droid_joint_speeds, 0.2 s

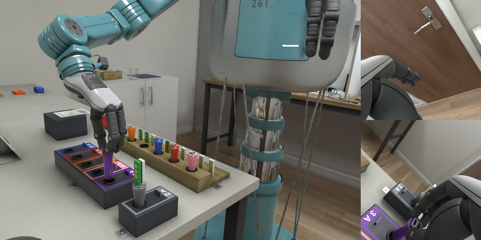R joints 51 30 -44 53 86 -65 -70, 554 -237 117, 0 3 -100, 34 94 3, 13, tips 15 33 124, 24 62 125, 5 61 125. L joints 72 31 -72 121 38 -98 77, 464 92 310, 0 0 -100, -100 0 0, 96, tips 15 12 123, 21 -106 124, 4 -106 125. Torso joints 361. Base. Camera 947 70 313, -89 -36 -28, -39 92 4

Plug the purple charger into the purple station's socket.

[-0.03, -0.07, 0.01, -0.16, 0.01, 0.05, -0.16, 1.00, 0.000, 0.000, 0.000, 0.000, 0.000, 0.000, 0.000, 0.000, 0.000, 0.00, 0.00, 0.00, 0.00, 0.00, 0.00, 0.00, 0.00, 0.000, 0.000, 0.000, 0.000, 0.000, 0.000, 0.000, 0.000, 0.000, 0.000, 0.000, 0.000, 0.00]
